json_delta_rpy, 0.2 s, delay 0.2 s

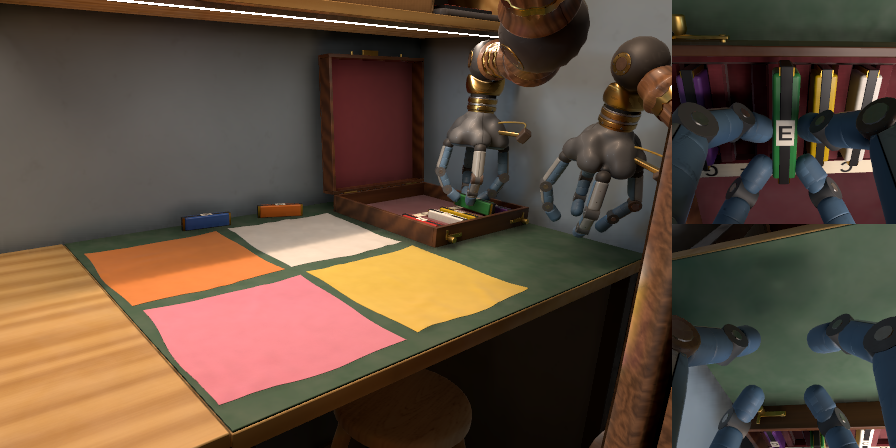R 406 -374 73, 27 -7 -96, 69 70 15, 60, tips 0 -40 179, 40 0 179, 0 40 179, -39 0 179. L 644 -321 64, -1 6 -100, -83 55 4, 34, tips 0 27 176, 25 0 176, 0 -26 175, -26 0 176. Base. Camera -223 471 324, 85 -46 -28, -47 -88 3

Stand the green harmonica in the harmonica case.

{"left": {"position": {"x": 2.0, "y": 0.0, "z": -1.9}}}
